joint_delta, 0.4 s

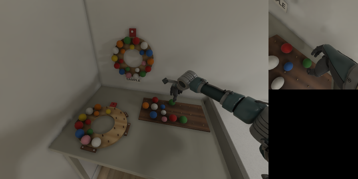R joints 82 54 -85 75 61 -58 45, 689 -346 77, 0 0 -100, 96 -26 0, 53, tips 15 13 124, 24 80 126, 6 80 126, -10 40 66, -21 39 60. Torso joints 671. Base. Head -7 36. Camera 141 -16 559, 81 -10 -58, -13 -99 0

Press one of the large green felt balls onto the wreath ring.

R463491498484480536513499t500500500i500500500m500500500l500500500 B500500500
